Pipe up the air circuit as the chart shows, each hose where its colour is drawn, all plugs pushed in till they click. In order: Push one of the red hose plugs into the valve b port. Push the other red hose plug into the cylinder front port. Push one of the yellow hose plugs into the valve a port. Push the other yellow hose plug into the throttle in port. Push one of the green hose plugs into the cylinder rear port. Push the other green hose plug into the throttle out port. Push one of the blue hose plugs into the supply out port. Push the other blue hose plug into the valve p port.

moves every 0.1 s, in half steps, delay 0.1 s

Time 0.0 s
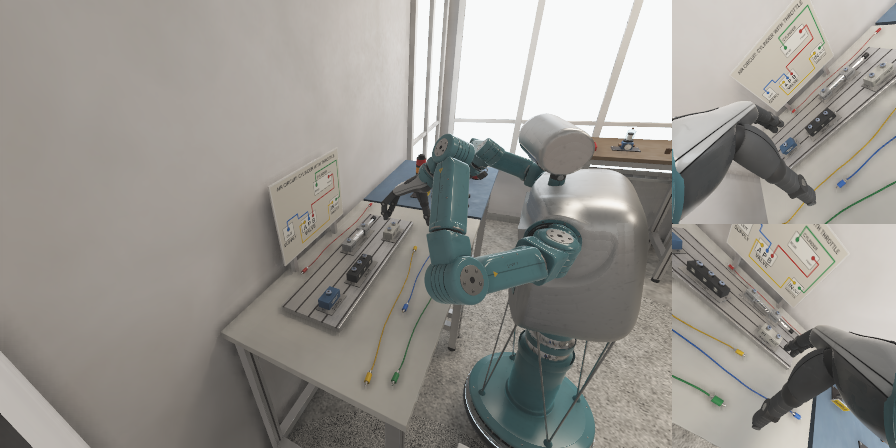C530 R594635509500600500415500553096t515488623i521606624m504606625e636607563 L540607435500600500585500447096t515512623i521394624m504394625e551608370

hold
R500496500 L500496500
R502484500e503486497 L502484500e504486499
R502470498e509474496 L504470499e508472498
R502458498500500502500e513466493 L503458497500500502500e510462498
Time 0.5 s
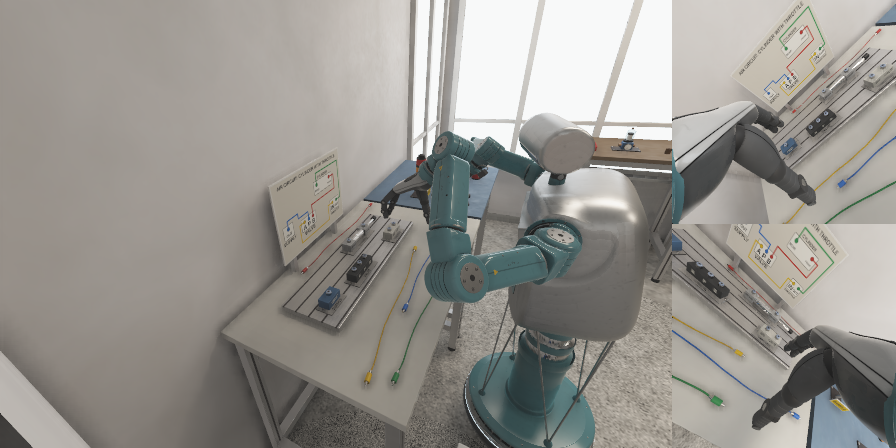C530 R594633509500600500415500553096t515488623i521606624m504606625e636606563 L540604435500600500585500447096t515512623i521394624m504394625e551607370

R502450498e513462493 L502450498e508456500
R502448500e510460492 L500446500e508454507
R500452502e508464492 L500452502e506458507
R500464500e509472494 L500464500e507468503
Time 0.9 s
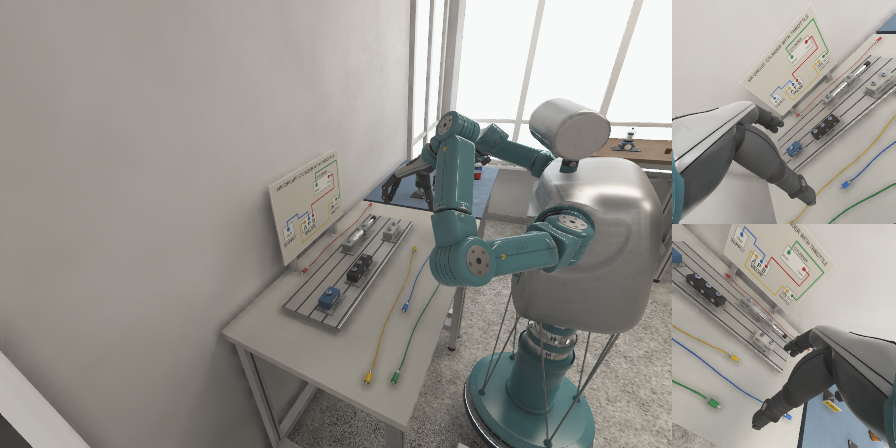C530 R595622509499600500415499553096t515488623i521606624m504606625e639598561 L541593434499600500585501447096t515512623i521394624m504394625e553597370

R500462500e509470494 L500462500e506466501
R500460500e509468494 L500462500e508464500
R500460500e509468494 L500462500e506464501
R498458500e509466494 L498458500e506462501
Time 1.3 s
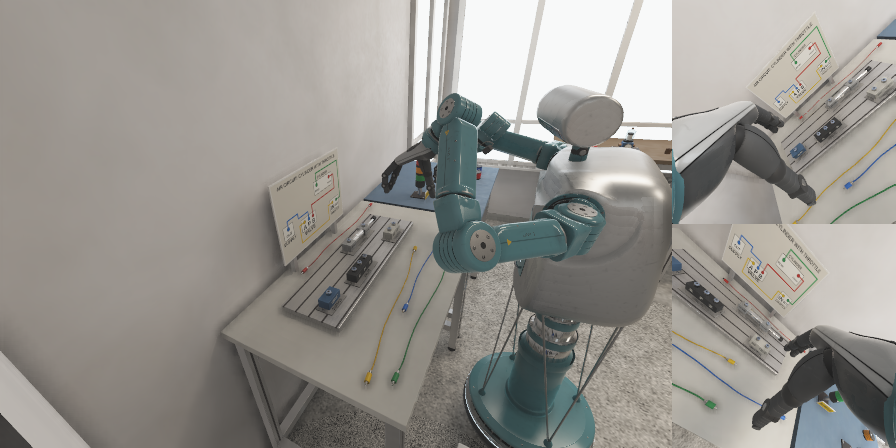C530 R595614509499600500415499553096t515488623i521606624m504606625e641591560 L541585434499600500585501447096t515512623i521394624m504394625e554589371

R500460500e509464494 L500458500e506460501
R500466500e509470496 L500466500e506466501
R498462502e509468496 L498462500e507464503
R498456502e509464494 L498456500e504458501
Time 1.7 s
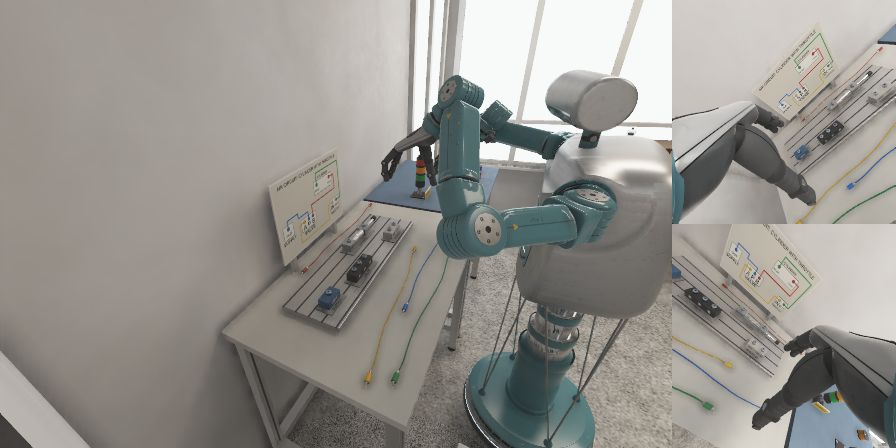C530 R595605509500600500415500553096t515488623i521606624m504606625e643584558 L541577434499600500585501447096t515512623i521394624m504394625e556581371

R500462500e507466494 L500460500e506460499
R500474500e507474496 L498472502e503468497
R498486500500500498500e505484497 L497486503500500498500e503480497
hold
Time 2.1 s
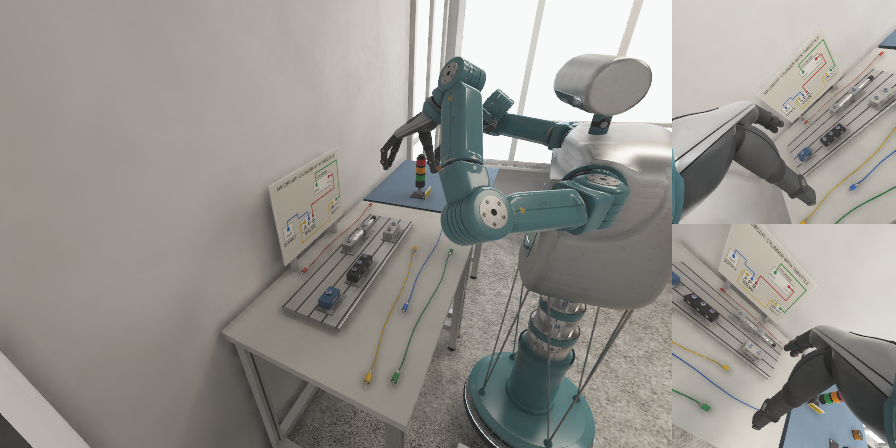C530 R594598509500600500415500553096t515488623i521606624m504606625e644577557 L540569435499600500585500447096t515512623i521394624m504394625e557573371

R498500500 L500502500
hold
hold
hold
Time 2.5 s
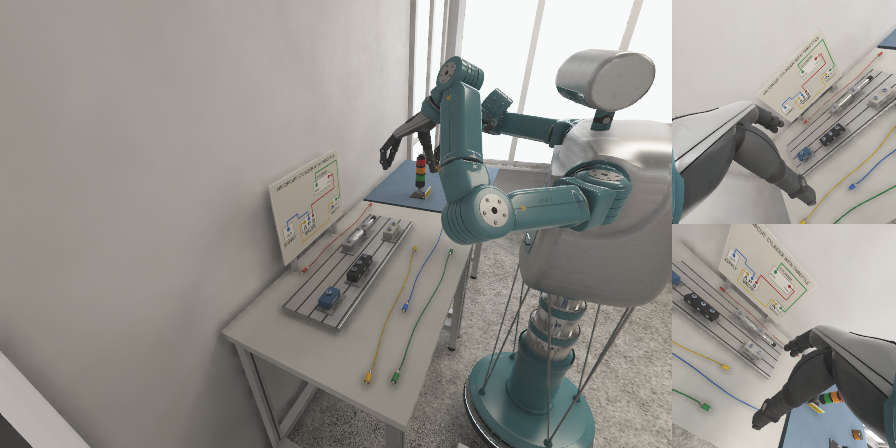C530 R594598509500600500415500553096t515488623i521606624m504606625e645577557 L540570435500600500585500447096t515512623i521394624m504394625e557573371

B503501500
B512505501
B526510503
B539514504
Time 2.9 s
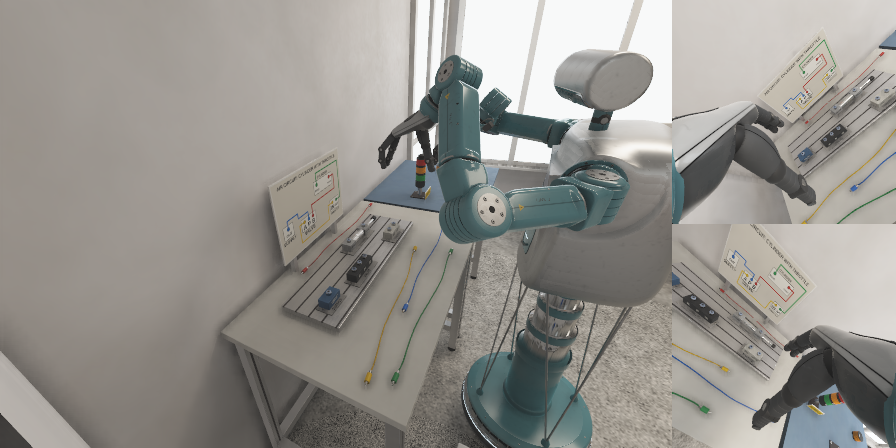C530 R591598509500600500415500553096t515488623i521606624m504606625e642577558 L538569435500600500585500447096t515512623i521394624m504394625e555573371

B548517505
B553520505
B555521505
B553520505
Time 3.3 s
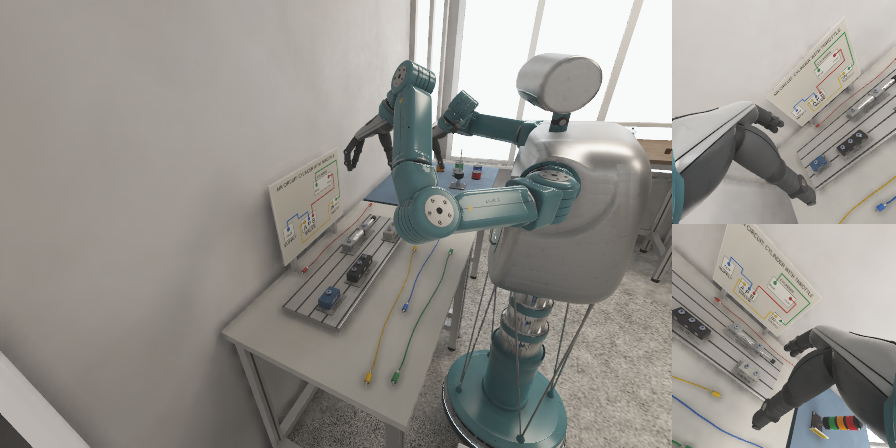C530 R567598513500600500414500551096t515488623i521606624m504606625e620577561 L515569438500600500586500449096t515512623i521394624m504394625e535573374

B548518505
B539515504
B528510503
B514505502
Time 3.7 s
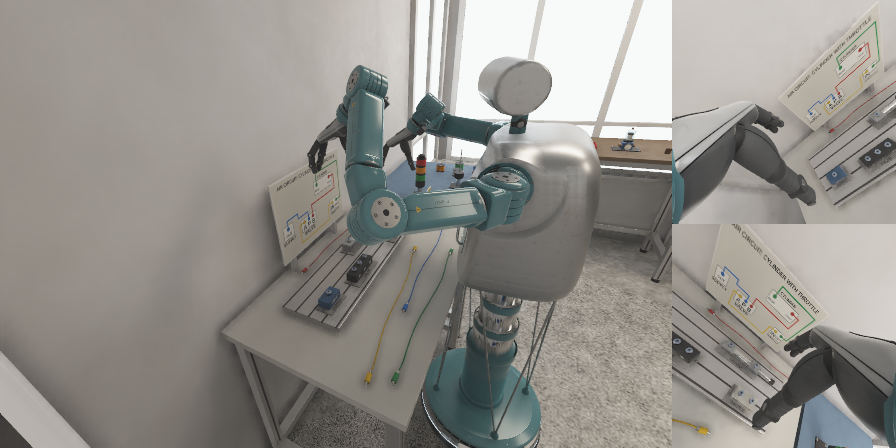C530 R544598516501600500414501550096t515488623i521606624m504606625e596577565 L493570440500600500587499450096t515512623i521394624m504394625e514573376

hold
hold
hold
hold
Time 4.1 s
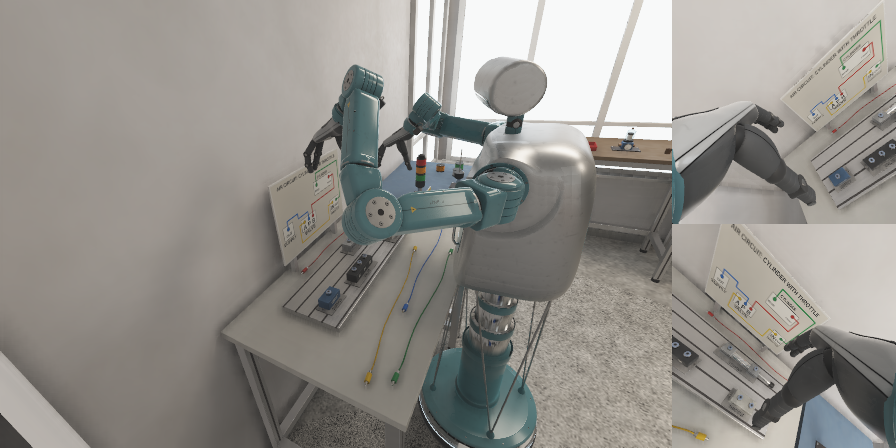C530 R544598516500600500413500550096t515488623i521606624m504606625e592576566 L492569440500600500587500450096t515512623i521394624m504394625e510572377

hold
hold
hold
hold
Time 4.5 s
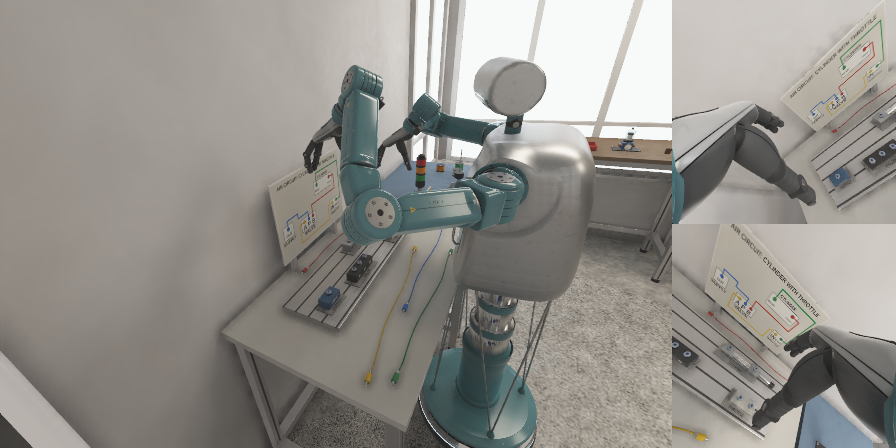C530 R543598516500600500413500550096t515488623i521606624m504606625e592577566 L492569440500600500587500450096t515512623i521394624m504394625e511573377

hold
hold
Li499500500m500507500
Li497500500m500533494
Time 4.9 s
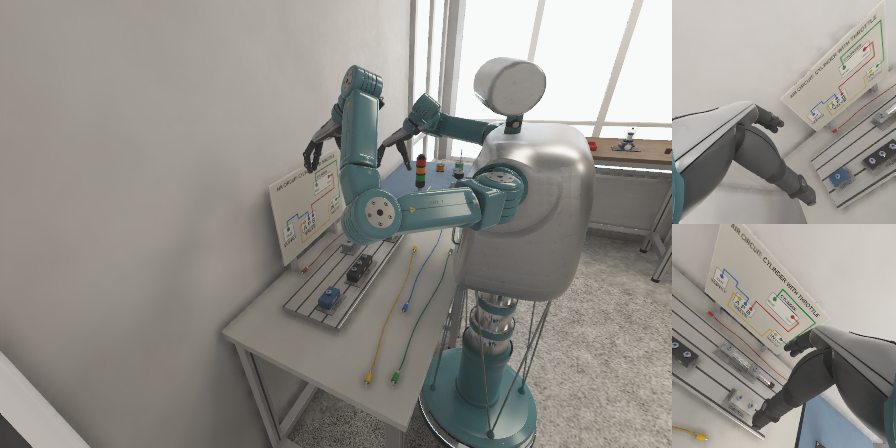C530 R543598516500600500413500550096t515488623i521606624m504606625e592577566 L492569440500600500587500450096t515512623i521394624m504394625e511573377

Li495500500m501556473
Li495500500m502553456
Lm503530459
Lm502510476
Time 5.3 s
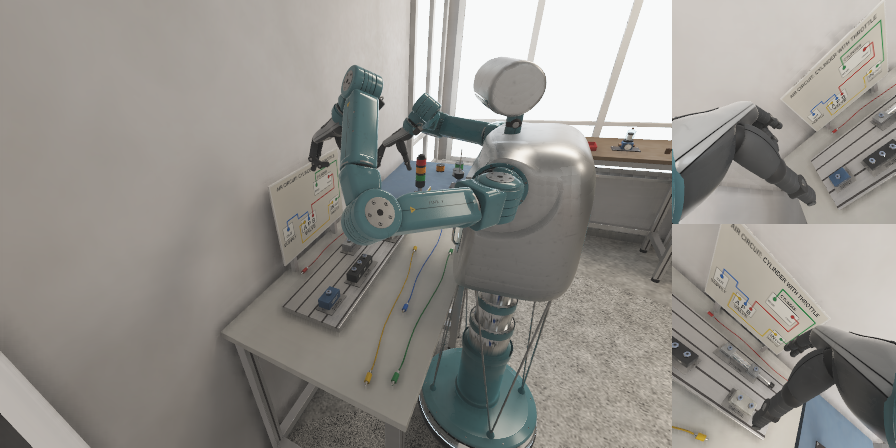C530 R543598516500600500413500550096t515488623i521606624m504606625e592577566 L492569440500600500587500450074t515512623i516395624m505452593e511573377

Lm500503491
Lm500501494
Lm500500496
Rm500497500
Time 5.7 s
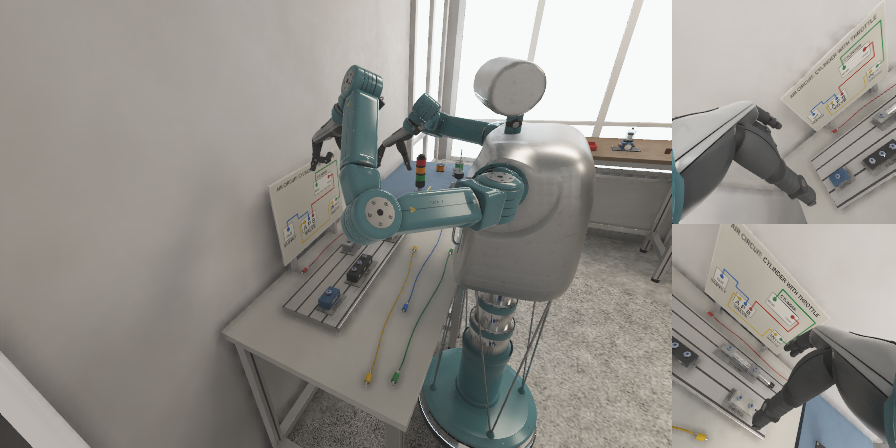C530 R543598516500600500413500550096t515488623i521606624m504606625e592577566 L492569440500600500587500450072t515512623i515395624m506457576e511572377

Ri498500500m500480498
Ri496500500m500452483
Ri495500500m502443459
Ri496500500m502458453
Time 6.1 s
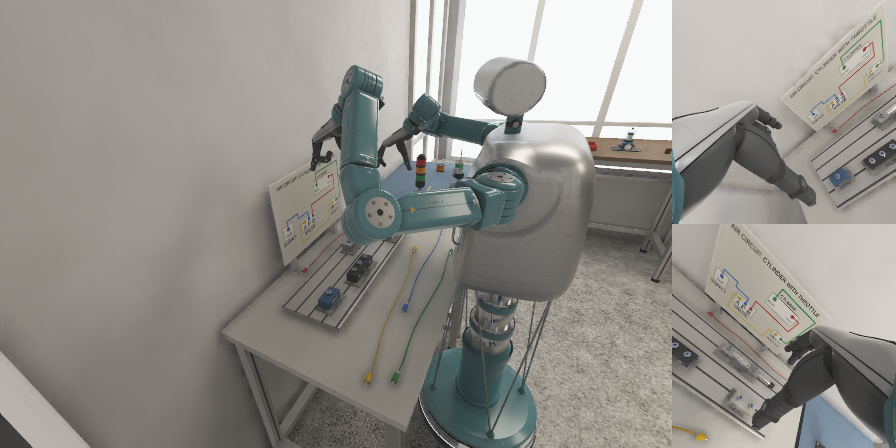C530 R543598516500600500413500550086t515488623i519605624m504572618e592577566 L492569440500600500587500450072t515512623i515395624m506457574e511572377

Rm502483465
hold
hold
hold
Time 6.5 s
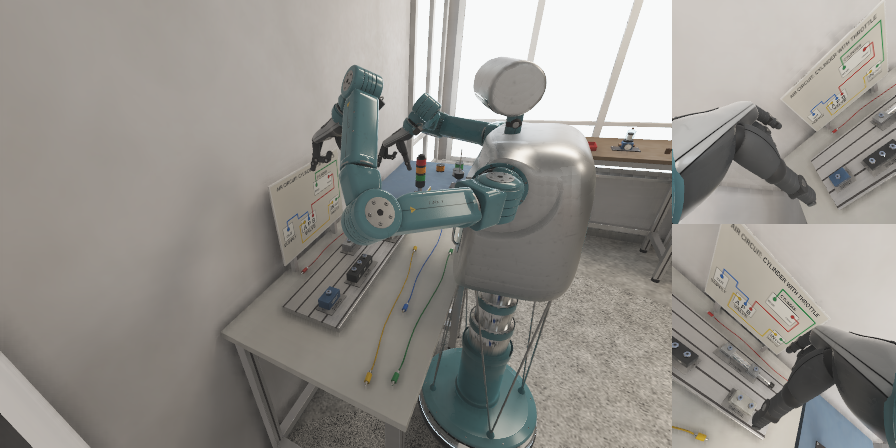C530 R543598516500600500413500550072t515488623i516605624m506544575e592577566 L492569440500600500587500450072t515512623i515395624m506457574e511572377

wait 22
R498500509502500500500t500503501i500492502 L497500505498504502500t500497501i500509502
R496500521506498497500t500508501i500486501e516482511 L494500509499510504500t500491502i500514502e499494496
R494500544511496494500t500511501i500484498e532464520 L486500521497520507500t500489501i500516497e501490496
R491500563517496493500t500512501i500488494e544454526 L479500528496526509500t500489500i500512493e500488500
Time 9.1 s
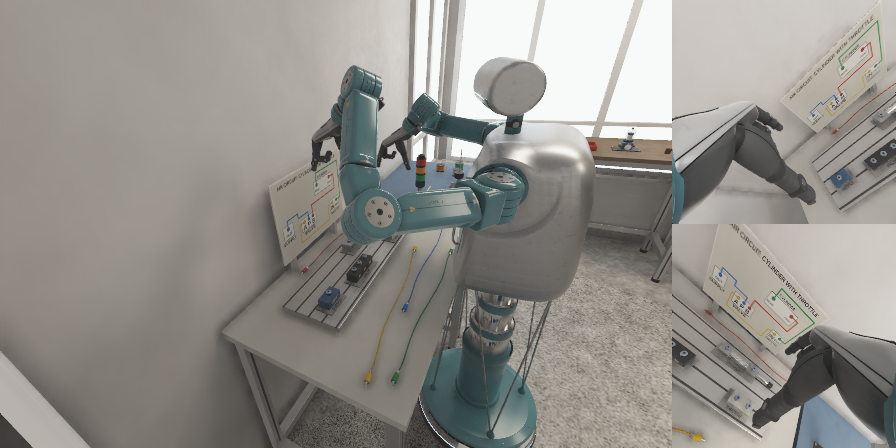C530 R543598518501600502413500550065t515491624i516598626m506544575e593575567 L491569441499600499585501447065t515510624i515402625m506457574e511572377

R488500579519496492500t500510498i500489486e552452529 L474500537494530511500t500491498i500511486e497488507
R485500592519494492500t500511492i501489485e560454527 L469500540494532513500t500491493i501511485e495494515
R484498601517494493500t500512485i501490489e555470524 L468500545494532513500t500488486i501509489e490498522
R487500602517496493500t500511484i501490495 L468502545494530511500t500488484i500503495
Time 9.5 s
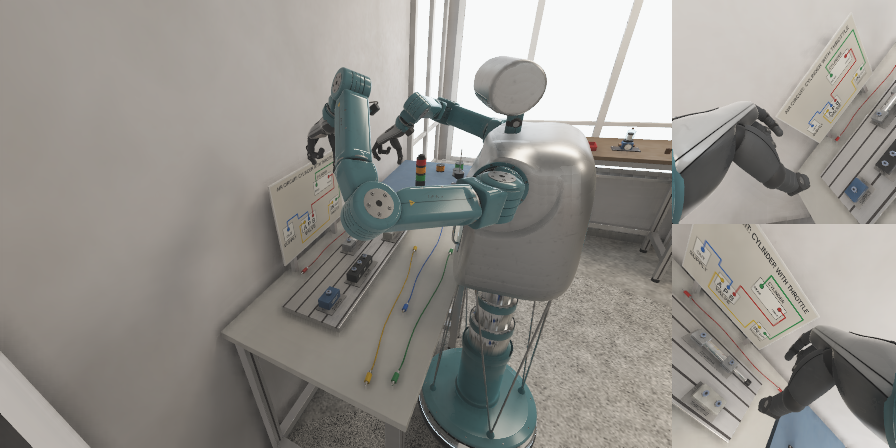C530 R540598535507599515411499546041t516505623i516580613m506544575e604565572 L485569448490599496571504430043t516496623i516420613m506457574e510570378

R484500601517496493500t501509489i501491499 L466500545494528511500t500490488i500502499
R484502601517496493500t501511494i500494499 L466502545496526511500t500497501i501505499m500500499
R485500603515496493500t501510498i500495500 L466500545496526511500t500502501i500501500m500499500
R487502602515494493500t500504499 L466500545496526511500t500500499i500501500m500499500
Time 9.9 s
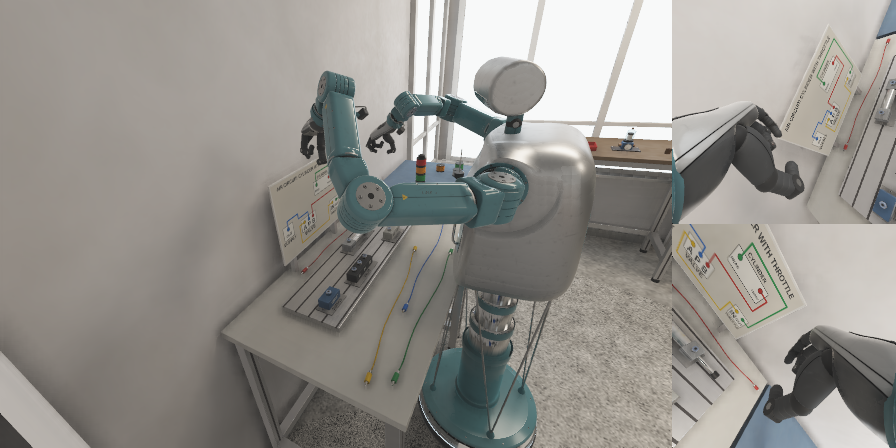C530 R537598557512595527410499543023t516518607i517569608m506544575e611565576 L478569457482598495555506416027t516483608i516425607m506457574e508570386

R487502602517494495500t500501500 L468502545496526511500t500493496i500504499m500500498
R486504600517496495500 L467506543496526511500t500500497i500499500m500501500
R486512598517496493500t500503500 L467516543496526511500t500499499i500499500
R485522594517496493500t500501500i500499499 L467530541496526509500t500501499i499497501m500500501
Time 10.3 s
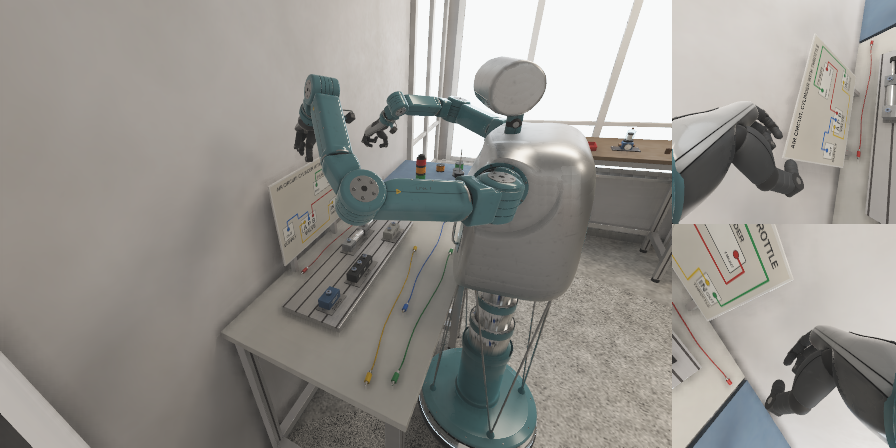C530 R534598579516591538408499540017t517523606i517567608m506544575e616568578 L470570467473596495537506407023t516481607i517429607m506456573e506570394

R488540586515496495500t501503499i501497498m500500499 L471554538496524509500
R488554576513496495500t501502500i500500499 L476574533496522509500i500499500
R491564561511496496500t500502499i500498499 L480590526496520509500
R493572550511496496500t500501500i499501501 L484596521498518509500
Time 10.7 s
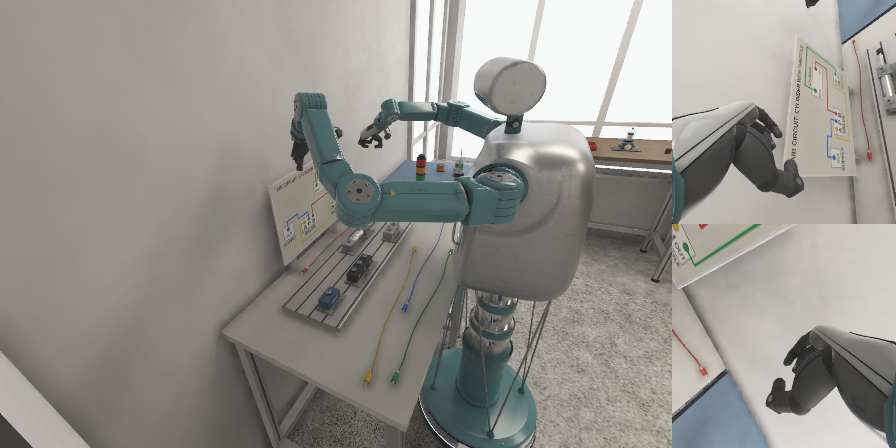C530 R531606598519586548407500537013t517526606i518565607m506544574e616572579 L463580475467594497519504402026t516482607i516426608m506456574e505575399

R493576540509496496500i500501501m500500501 L487600517497516507500
R494576534508498499500 L488602514499514504500
R495574529508498499500e496526499 L490604512499512504500
R497576525507498497500 L492606510499510504500
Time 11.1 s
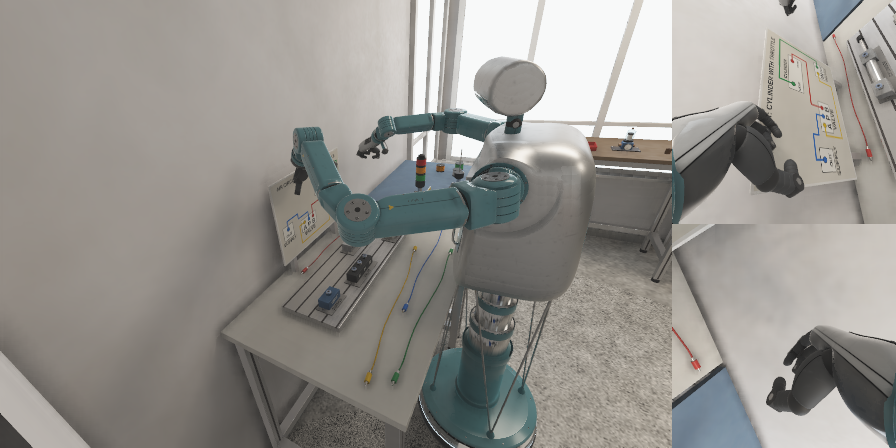C530 R530621608520581554406500535013t517527606i517566608m506544574e615579579 L460601479462592500507502400026t516482607i516425607m506456574e505586397

R497576519506498499500 L494604509499510504500
R497576515506498499500 L493606507498508502500
R497576515 L495606507498506502500
R498576513504498499500 L497606505498506502500
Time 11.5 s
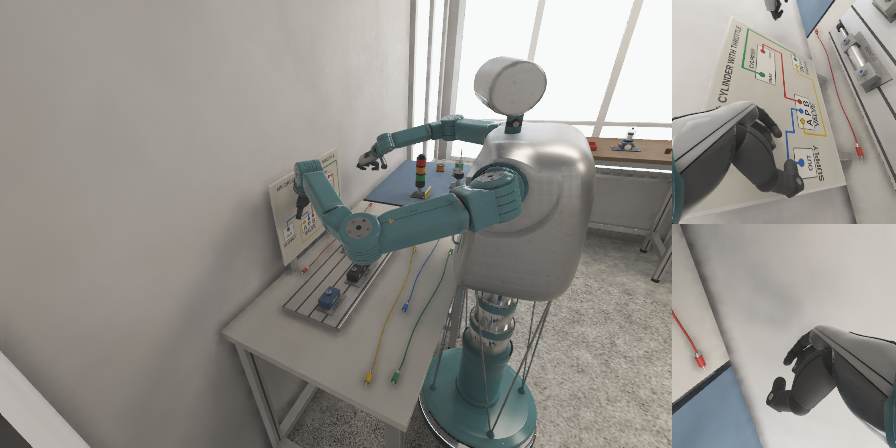C530 R529638613521578558406500534013t517527606i518566608m506544575e614586578 L458624481459591501500501400026t516482607i516425607m506456574e507597396

R500576508 L498604502498506502500
R499576504502500500500e484530489 L498604502500504502500
R499576504502500500500 L500604502
R498574502 L500604500
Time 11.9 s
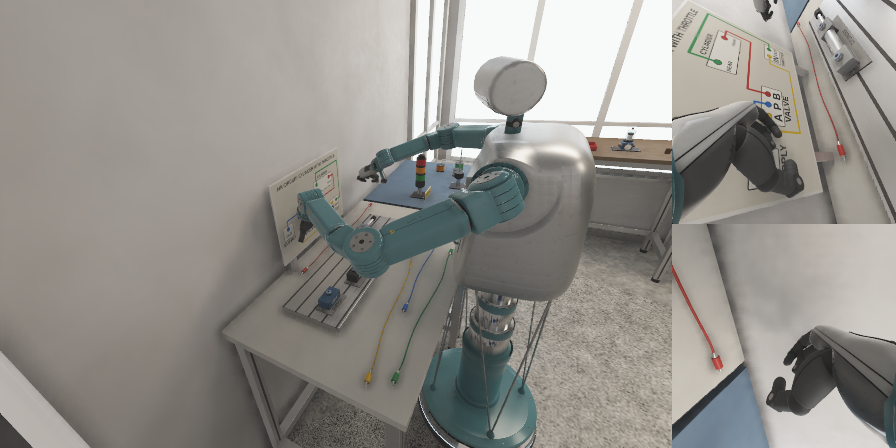C530 R529654615521577560406500534013t517527606i518566608m506544575e611593576 L458647482458591502496500400026t516482607i516425607m506456574e510607396

R502572500 L500600500
R502566498 L500592500e513530514
R500552500 L500570500
R500534500 L500546498
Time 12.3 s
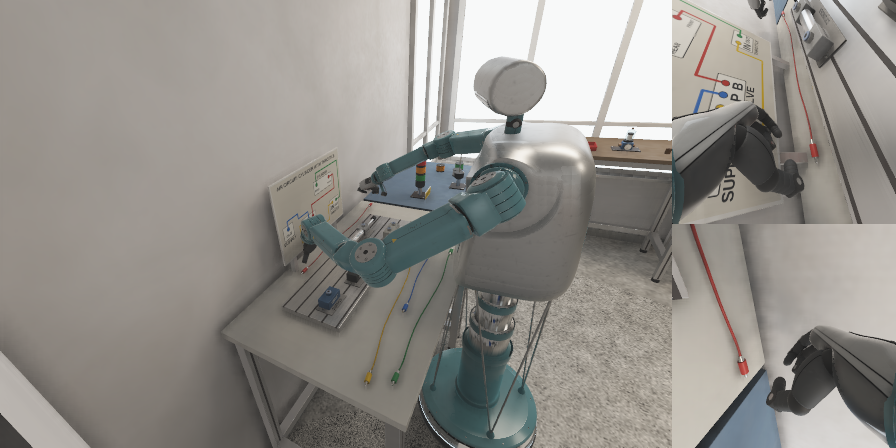C530 R529669615521577561406500533013t517527606i518566608m506544575e608601573 L458668482458591502495500400026t516482607i516425607m506456574e513615399

R500514500 L500522500
R500504500
L500500500
hold
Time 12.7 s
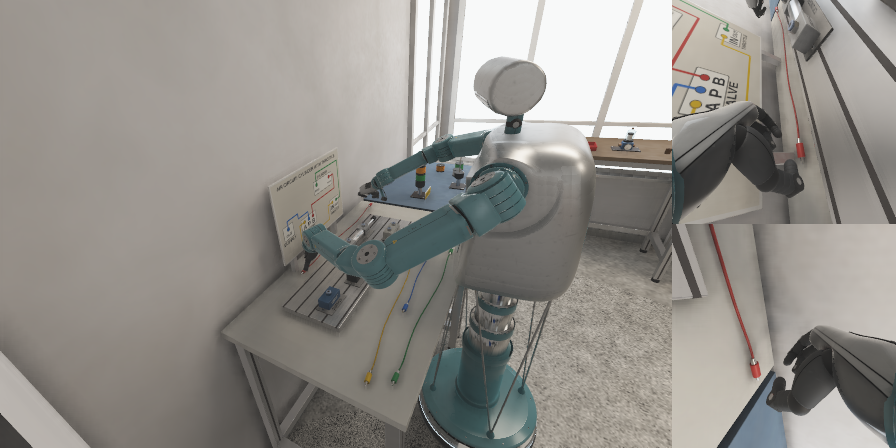C530 R529674615521577561406500533013t517527606i518566608m506544575e607604572 L458674482458591502495500400026t516482607i516425607m506456574e514617400

L500502500
L494514503498504500500
L487528508
L482534512500504500500
L482536512
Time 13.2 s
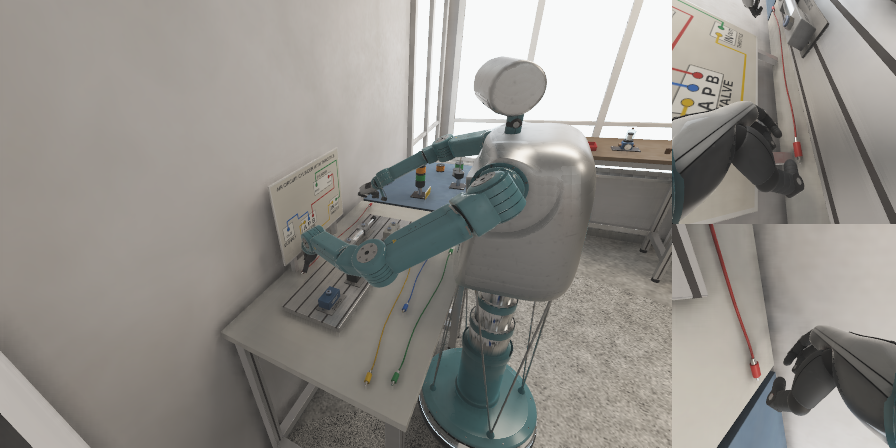C530 R529674615521577561406500533013t517527606i518566608m506544575e607604572 L456677483458591502494499400026t516482607i516425607m506456574e515618403

L483534509500502502500
L487530508
L495524505
L498516502
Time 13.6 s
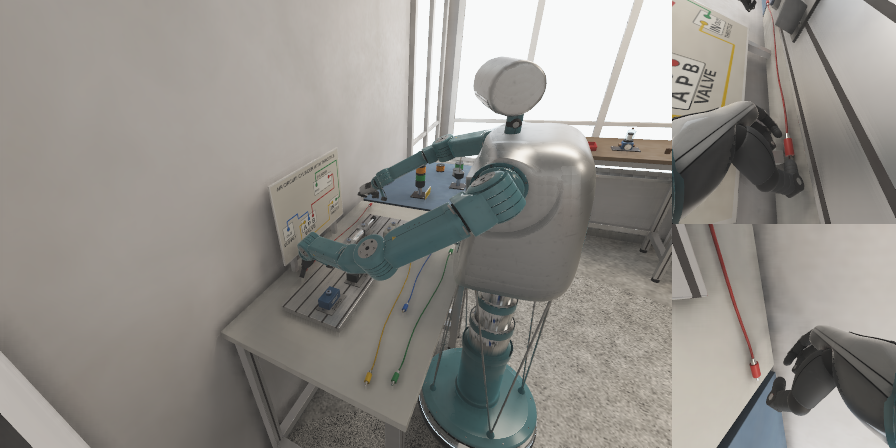C530 R529674615521577561406500533013t517527606i518566608m506544575e607604572 L453685485458591503492500400026t516482607i516425607m506456574e516620411

L498508498
hold
hold
Lt501497500i500502501
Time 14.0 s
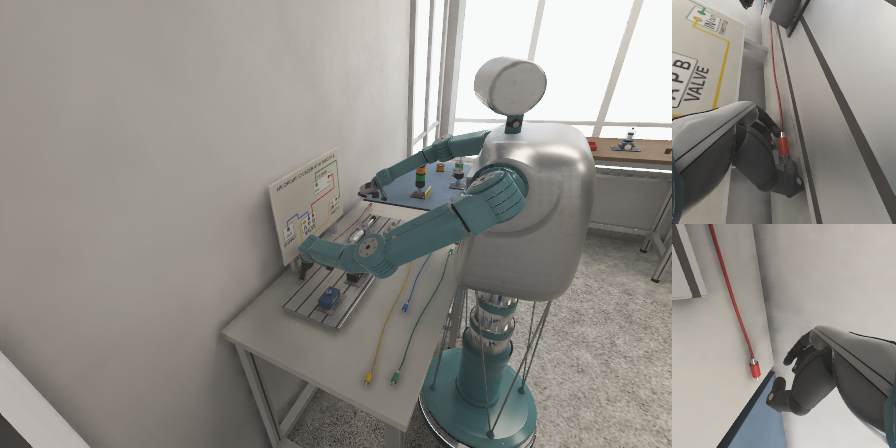C530 R529674615521577561406500533013t517527606i518566608m506544575e607604572 L452686485457590503492500400026t516482607i516425607m506456574e517621413

Lt501495500i500504501
Li501505501
Li501505500
Li501505500
Li500505500
